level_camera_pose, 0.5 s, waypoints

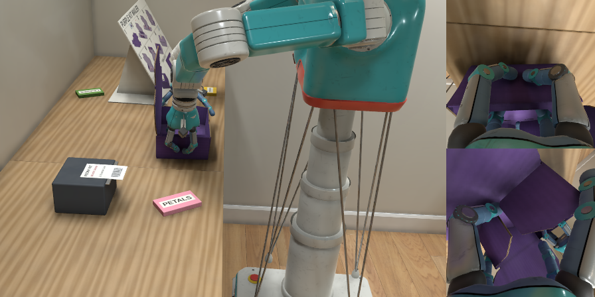R -85 591 1392, 5 64 -77, 1 -77 -64, 74, tips 0 -39 123, 86 0 116, 0 48 123, -71 0 122. L -77 600 1191, -6 99 15, -66 7 -75, 11, tips 0 13 118, 15 0 119, 0 -12 118, -12 0 118. Base. Camera 1433, 3 45 89, 100 -6 0
R479648598505564423501423436074t500500500i500500500m500500500r500500500 L481650548494599515434507425011t500500500i500500500m500500500r500500500 B500500500

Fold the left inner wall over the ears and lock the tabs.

R479649598505564423502423436091t500483500i500500501r508500502 L481650548493597522434512426000t500493496i478499486m500518487r518499488
